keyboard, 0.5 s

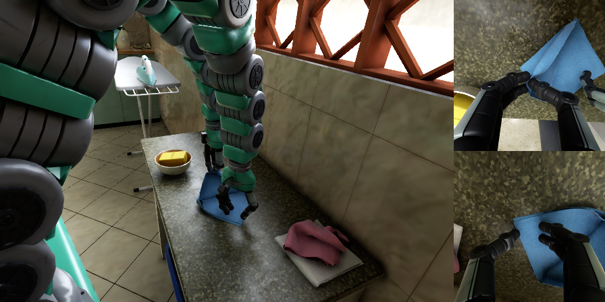R 45 485 540, 0 100 0, -85 0 53, 30, tips 0 -24 146, 12 23 147, -12 23 147. L -23 437 680, 0 100 0, 41 0 -91, 0, tips 0 6 143, 12 -6 145, -12 -7 145. Camera 511, 2 48 88, 100 -4 0

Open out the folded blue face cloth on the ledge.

R> a1 f8 q3 x1 thumb 0 2 0 middle 0 -1 0
